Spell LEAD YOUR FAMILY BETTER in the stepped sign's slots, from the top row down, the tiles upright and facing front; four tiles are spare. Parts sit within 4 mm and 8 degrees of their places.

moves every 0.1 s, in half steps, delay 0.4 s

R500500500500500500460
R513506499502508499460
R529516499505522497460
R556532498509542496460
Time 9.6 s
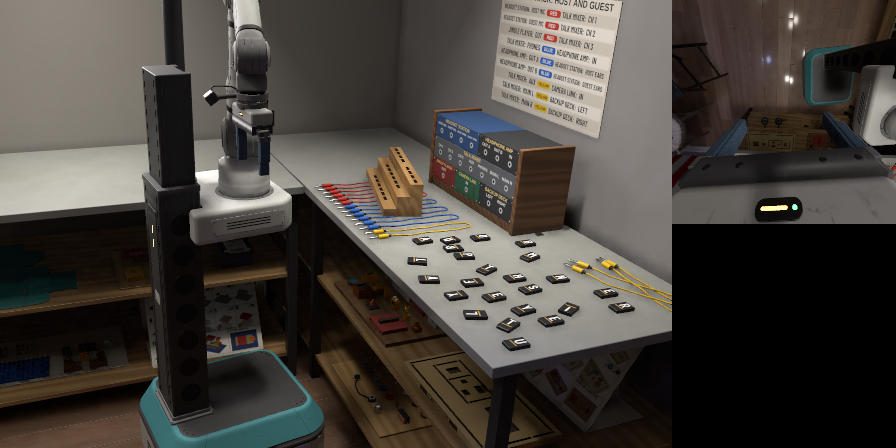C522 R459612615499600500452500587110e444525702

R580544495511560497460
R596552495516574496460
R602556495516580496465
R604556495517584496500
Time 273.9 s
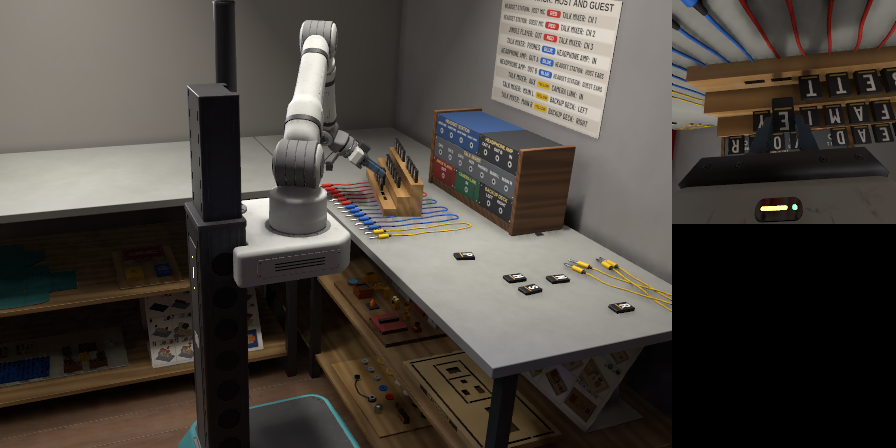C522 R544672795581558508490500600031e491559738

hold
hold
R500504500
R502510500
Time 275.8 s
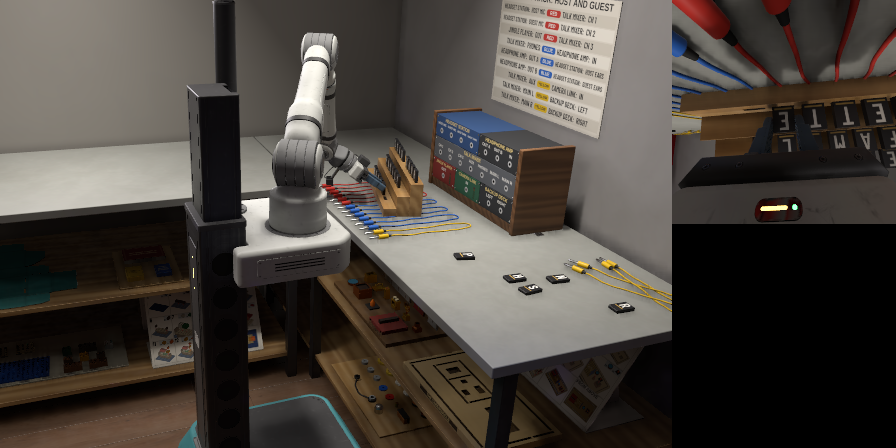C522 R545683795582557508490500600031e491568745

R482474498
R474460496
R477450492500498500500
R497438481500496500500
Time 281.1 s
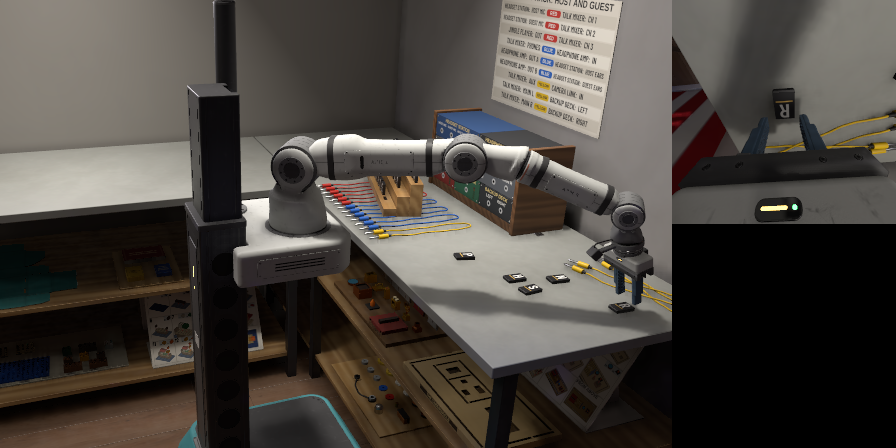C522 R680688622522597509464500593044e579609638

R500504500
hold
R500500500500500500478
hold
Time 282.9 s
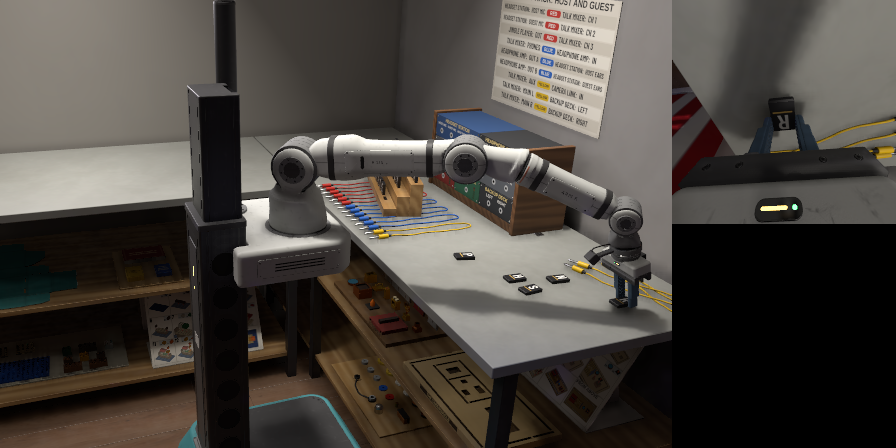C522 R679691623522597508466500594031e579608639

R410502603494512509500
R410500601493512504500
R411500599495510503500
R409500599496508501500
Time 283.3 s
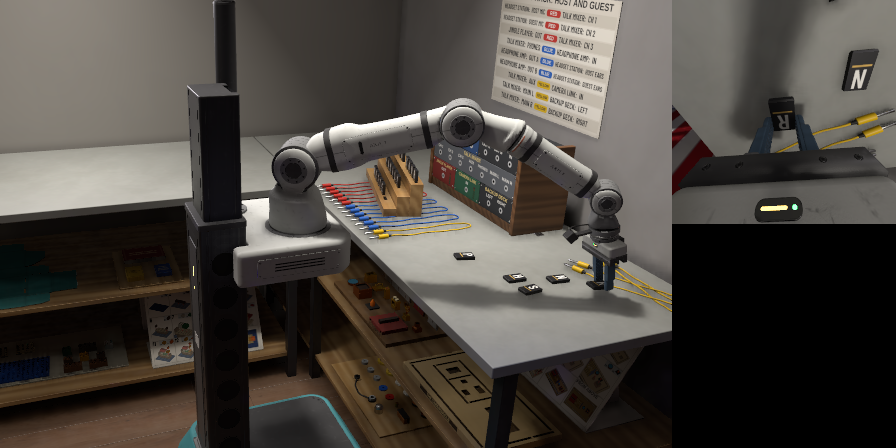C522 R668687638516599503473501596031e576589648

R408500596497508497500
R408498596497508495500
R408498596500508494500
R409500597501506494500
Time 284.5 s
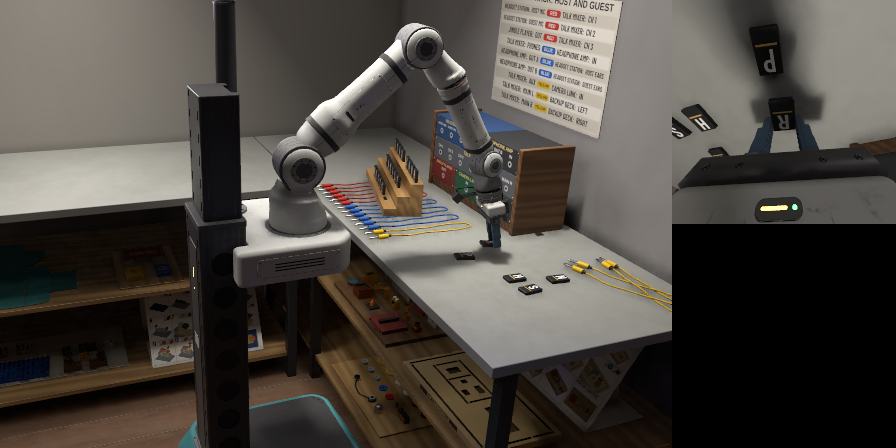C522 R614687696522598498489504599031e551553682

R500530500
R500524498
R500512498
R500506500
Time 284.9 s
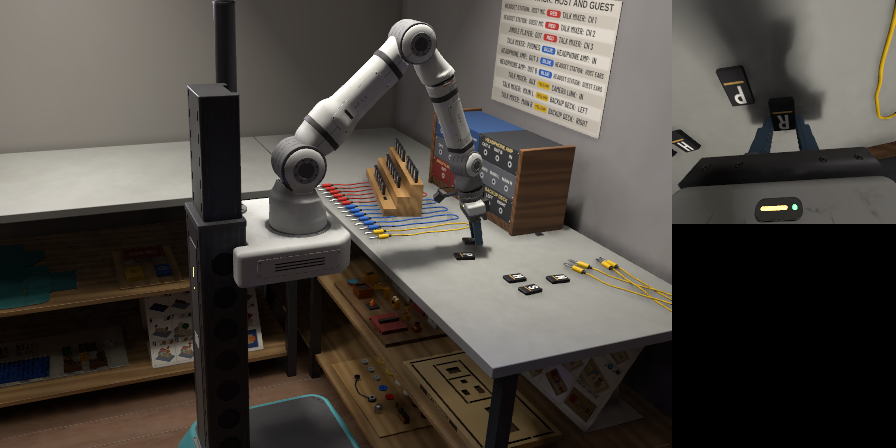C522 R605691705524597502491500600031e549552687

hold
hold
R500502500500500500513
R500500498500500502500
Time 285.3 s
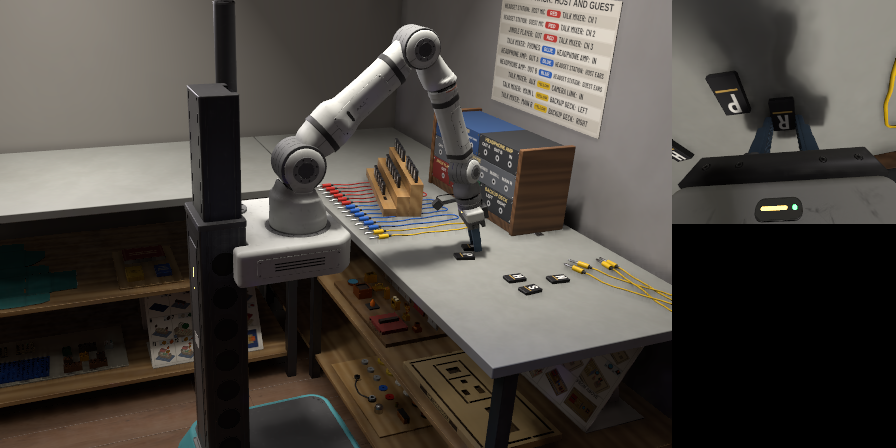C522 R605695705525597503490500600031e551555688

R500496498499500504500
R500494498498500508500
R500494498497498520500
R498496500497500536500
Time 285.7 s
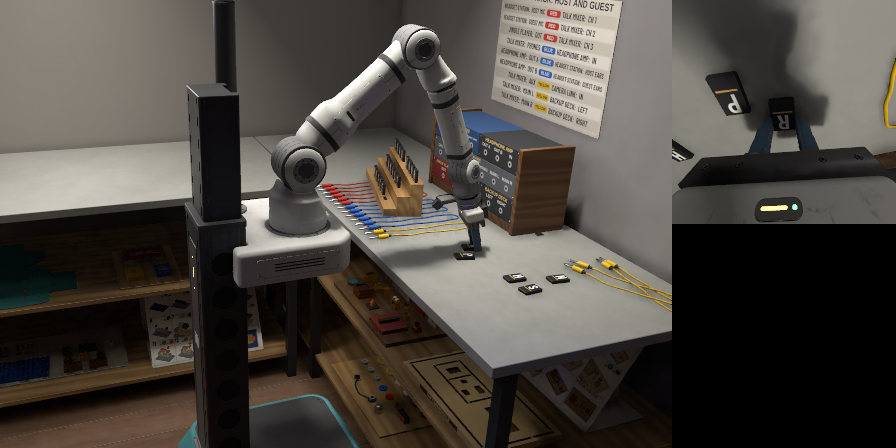C522 R605695705525597502490500600031e551555688

R497496503497500551500
R497496505497500559500
R497496503496498563500
R496496499494498564500
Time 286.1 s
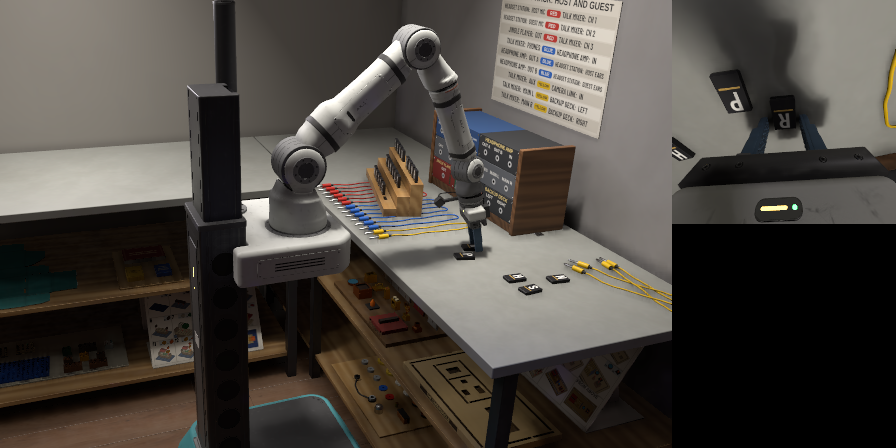C522 R605694704519598501490501599044e552555688

R496498499495500561500
R496500499495500552500
R496504499496500538500
R496506499496500526478
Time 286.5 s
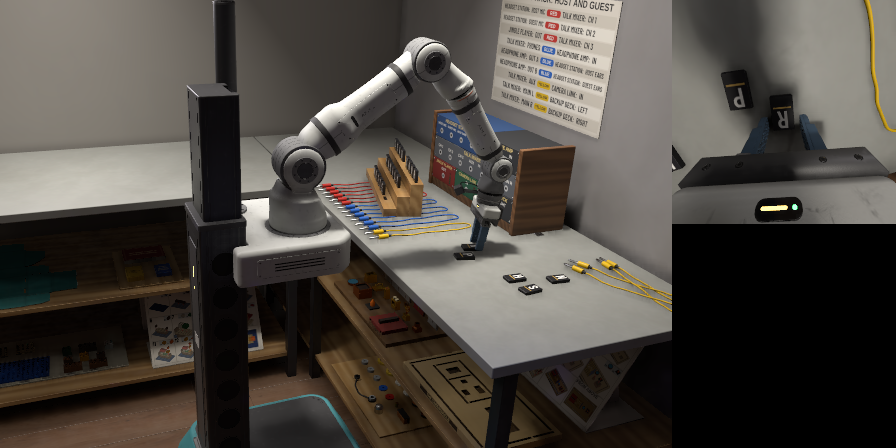C522 R605694705481598498490500599044e560564687

R496504499499500512500
hold
R500500500500500500500
R500500500
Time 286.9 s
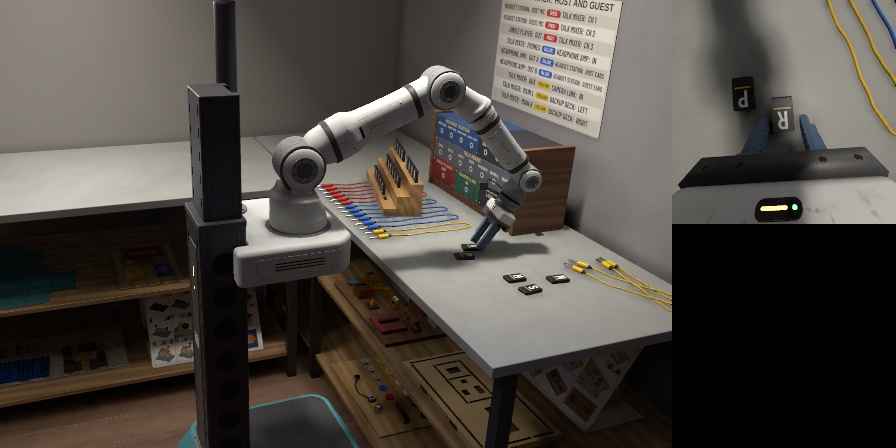C522 R605694705448585495490500599044e569581688

hold
hold
hold
R500484500
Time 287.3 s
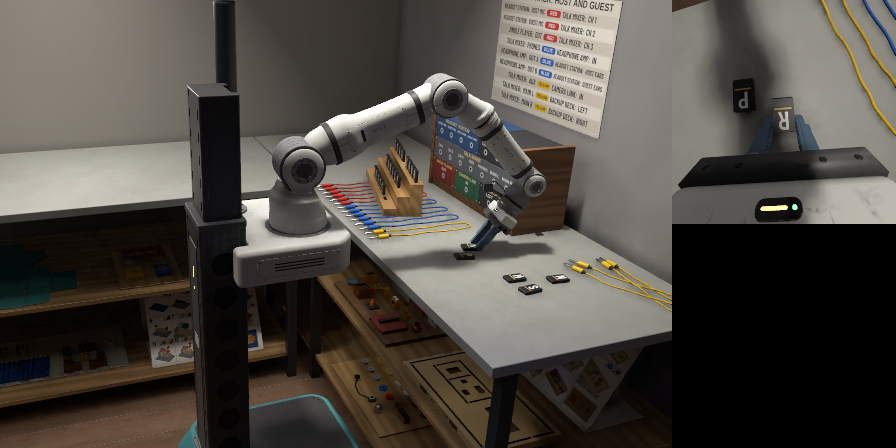C522 R604694704443582494490500599031e571584688

R498468501500500498500
R486460515506502493500
R471464534512504485500
R447466561521508474500
R430464581527510466500
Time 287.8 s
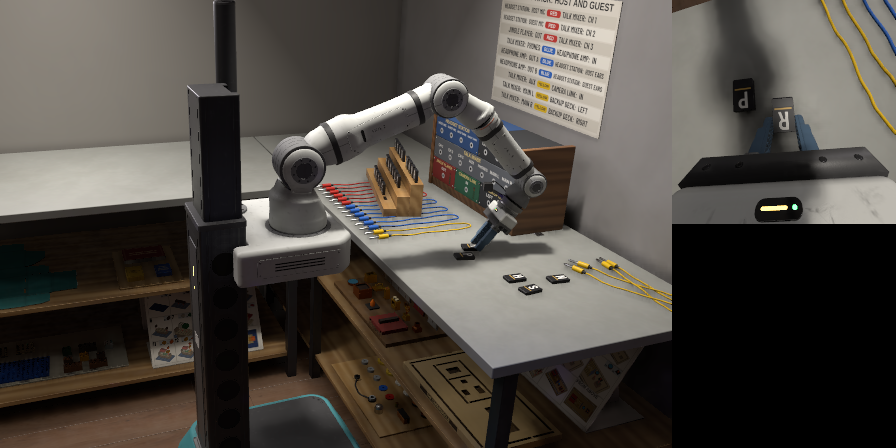C522 R605694704443582494490500599031e571584688

R415460592531510458500
R412456595531510452500
R412452595528510447500
R413450591522510446500
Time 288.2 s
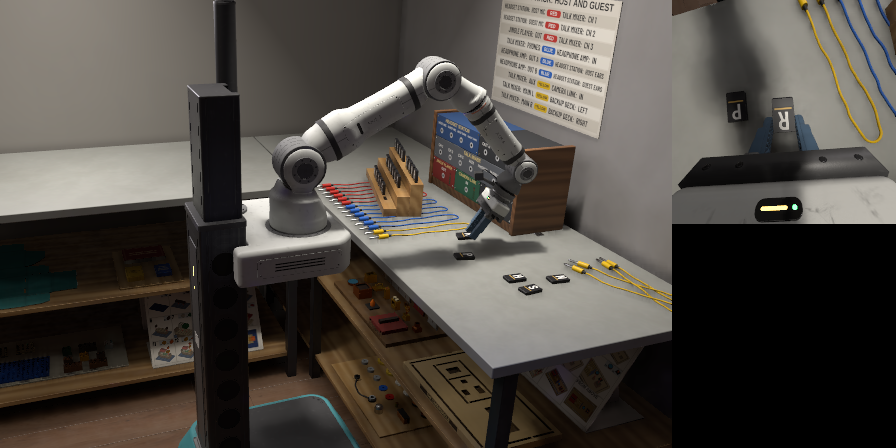C522 R599687711451587502492493599031e564571689

R411450589517508442500
R412450587511504439500
R414452588504502437500
R420456589498500435500
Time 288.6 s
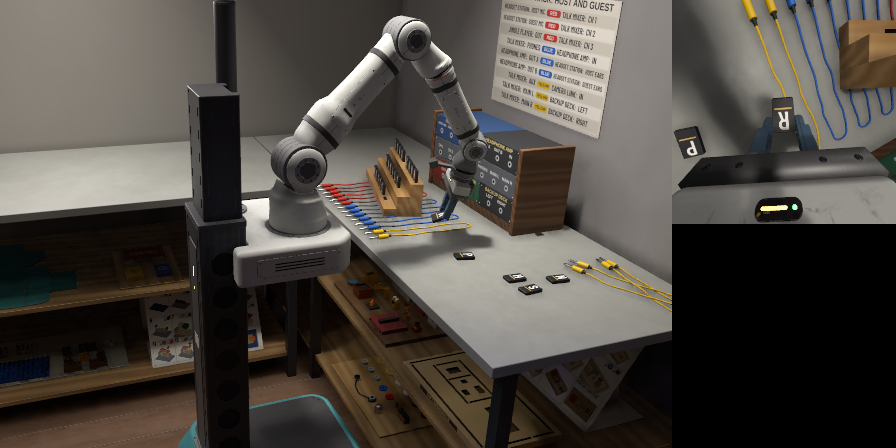C522 R582678730482596523493475597031e542548691

R427464599495502437500
R432472606491508440500
R440492615490514444500
R449512613487520447500
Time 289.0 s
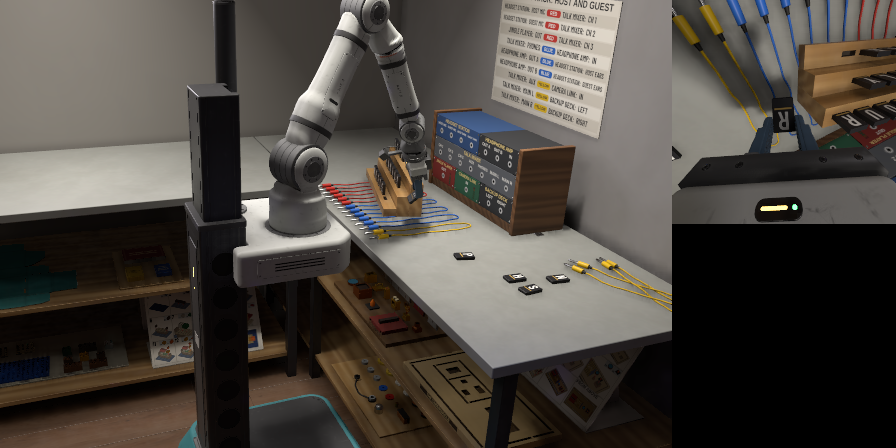C522 R565669747522592531485472595031e517535695

R464532600485520453500
R480542579484518459500
R493546546488512474500
R501544519495508488500
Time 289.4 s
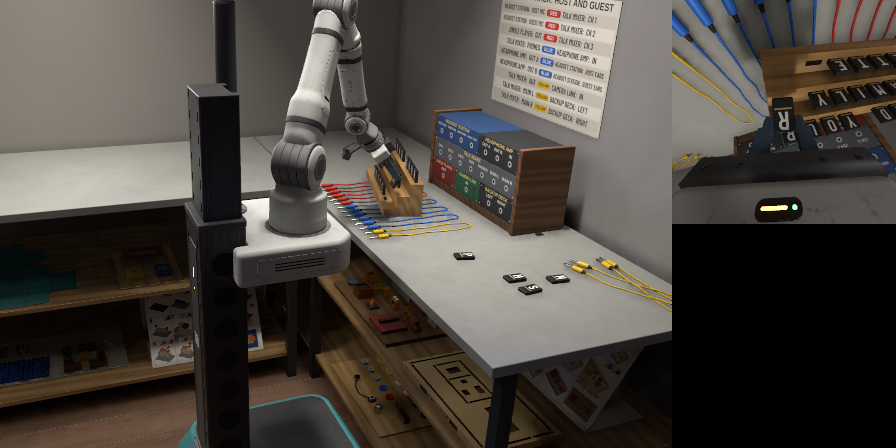C522 R551663768560577524479485597031e500537710

R503528503
R502514500500500498500
R500504500
hold
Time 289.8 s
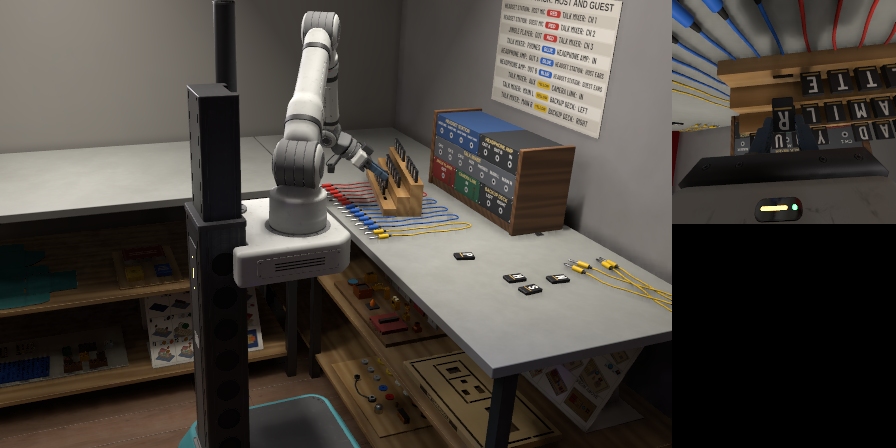C522 R546671784581559509489500599031e492554734

hold
hold
hold
R500504500
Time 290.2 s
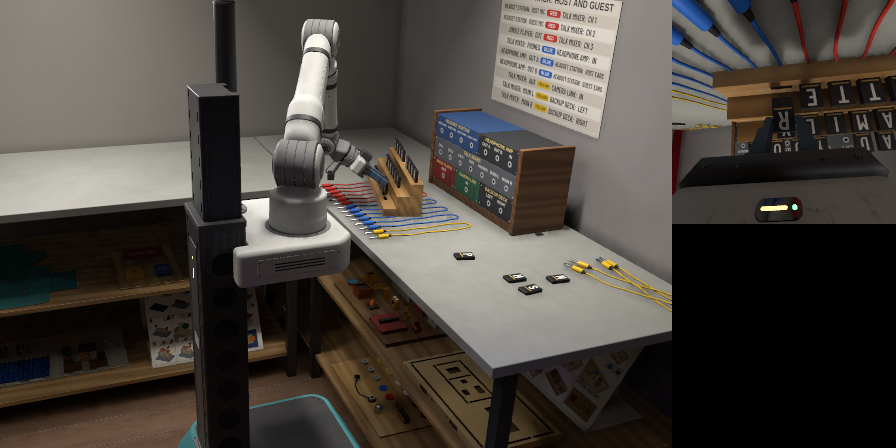C522 R546675784582557508490500600031e492558738

R500510500500498502500
R500516500
R500520500
R500524500
R500526500
R500524500
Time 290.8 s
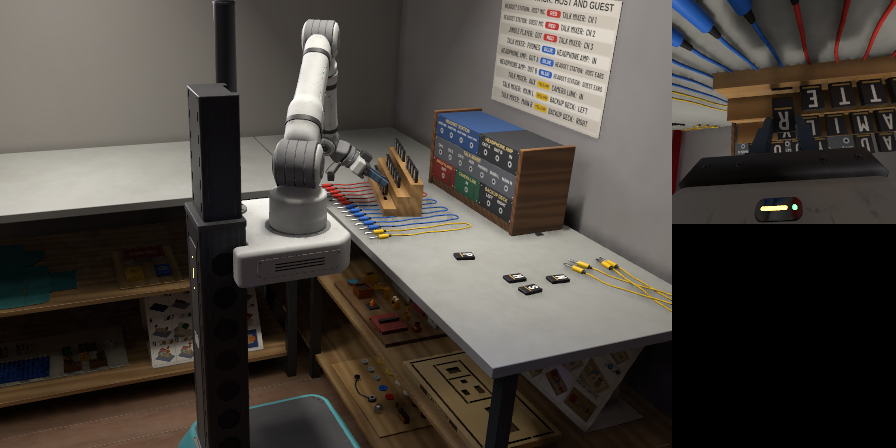C522 R546676784582557508490500599031e492559738

R500518500
R500510500
hold
hold
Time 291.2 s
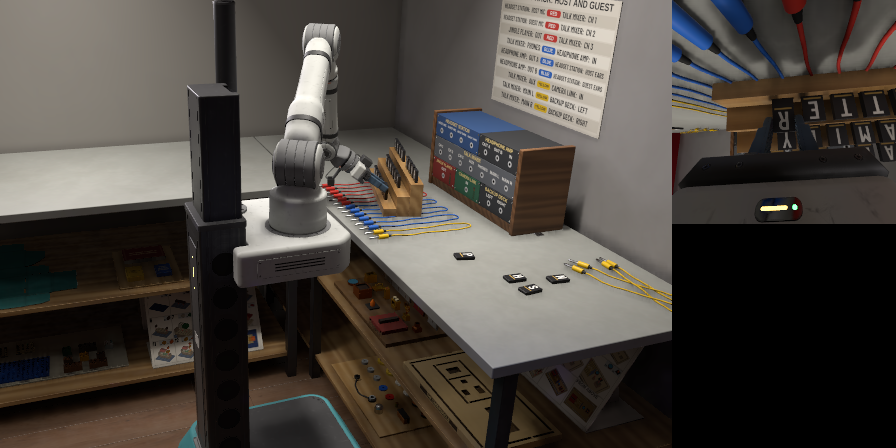C522 R546680784581558508490500599031e493562740

hold
R500502500500500500510
R500502500500500500504
hold
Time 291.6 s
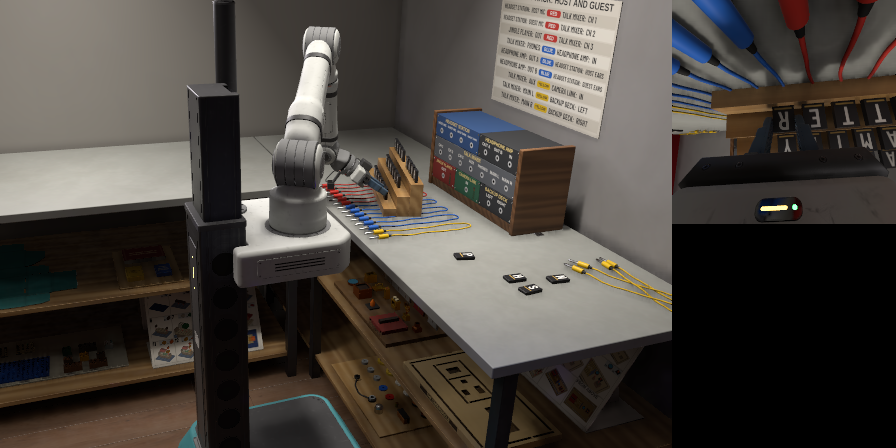C522 R546682784581557509489500599031e493564742

hold
R494490500
R484474498
R470450497
R458428495499502498500
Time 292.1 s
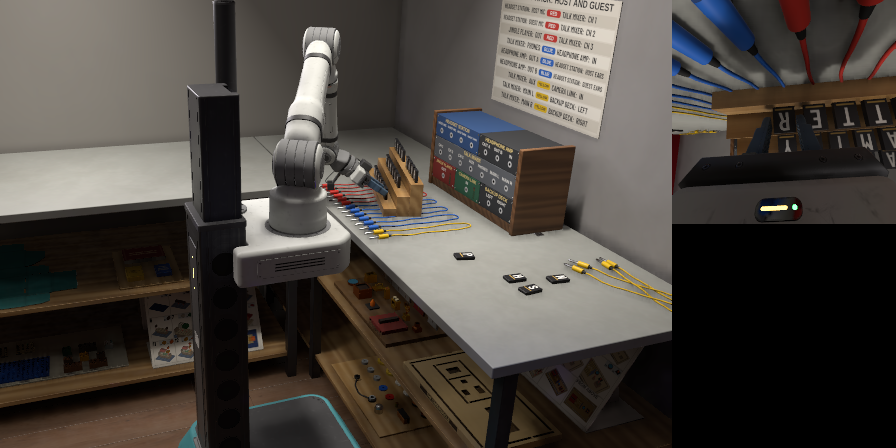C522 R546683784581557508489500599035e493564742

R452408496500502494500
R450400495502502492500
R456408495501500494540
R466428496501500496540
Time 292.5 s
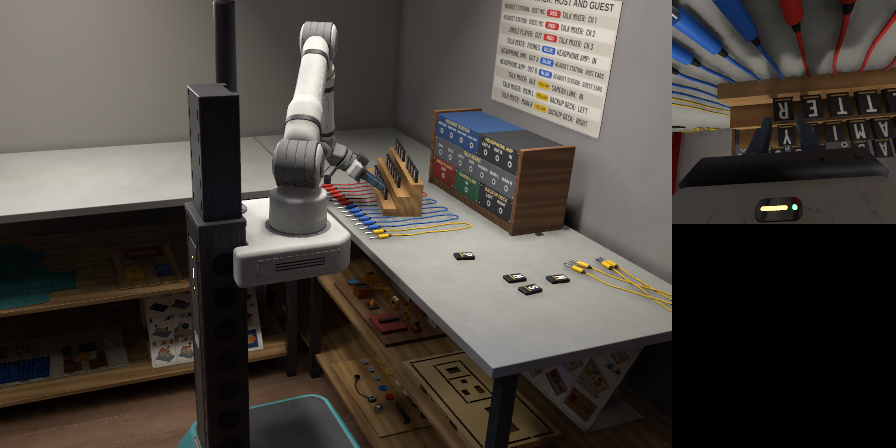C522 R542676784581557509489500599035e491560739

R478454498501500496540
R490478499500502498540
R496492499500502500540
R500498500500500500540
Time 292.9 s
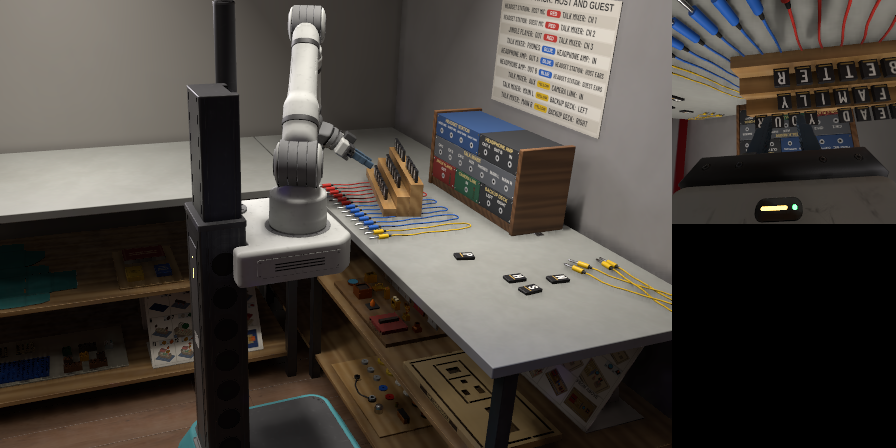C522 R533658783584554508490500599036e483549729

R500500500500500500540
R500500500500500500534
hold
hold
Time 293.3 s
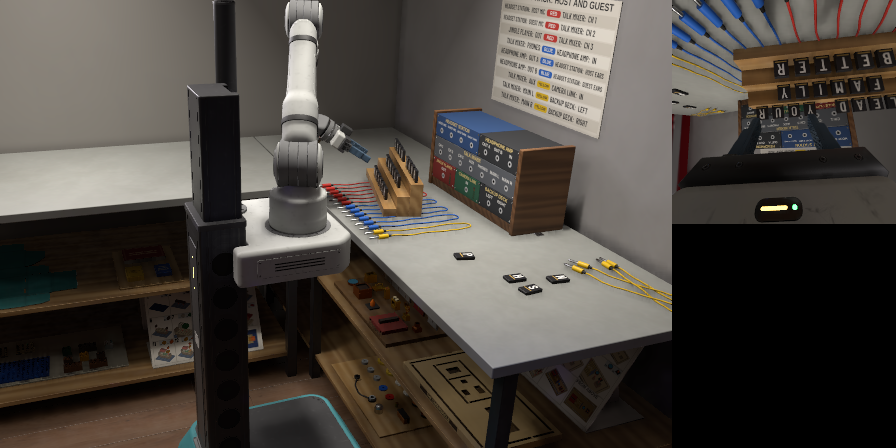C522 R531653783584553508491500600071e481545725

hold
hold
hold
hold
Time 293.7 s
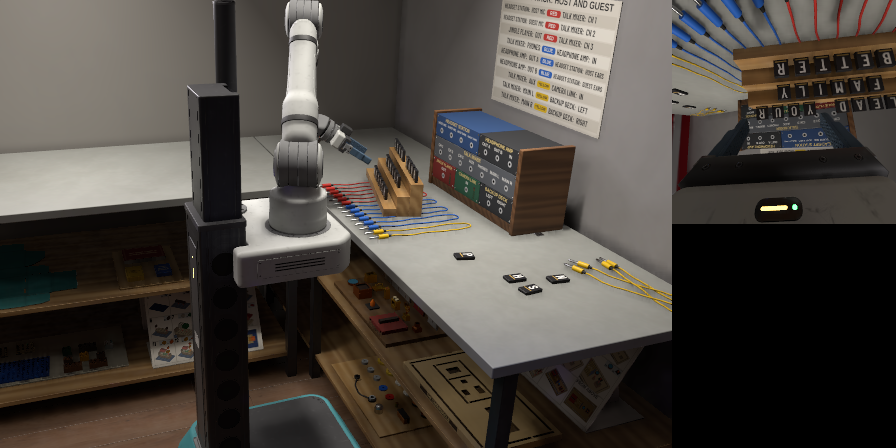C522 R531653783584553508491500600107e481545725

hold
hold
hold
hold
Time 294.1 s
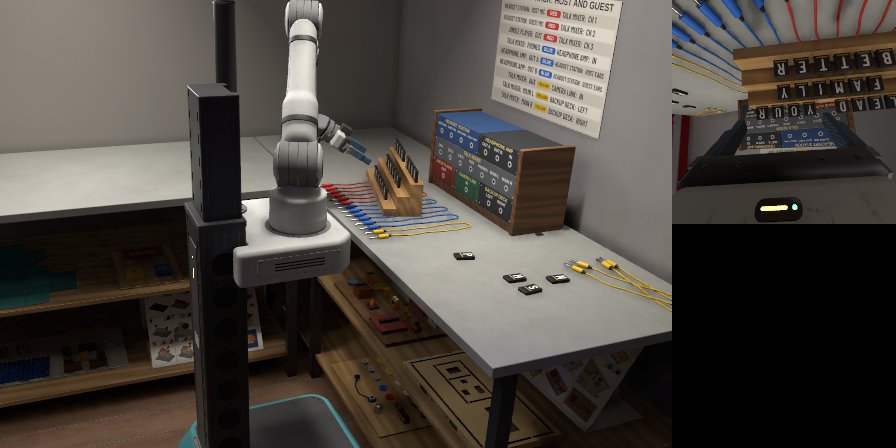C522 R531653783584553508491500600110e481545725

hold
hold
hold
hold
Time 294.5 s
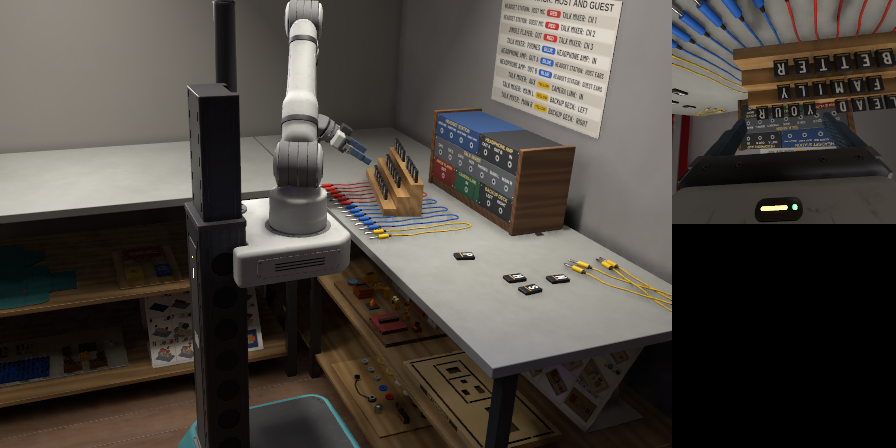C522 R531653783584553508491500600110e481545725

done
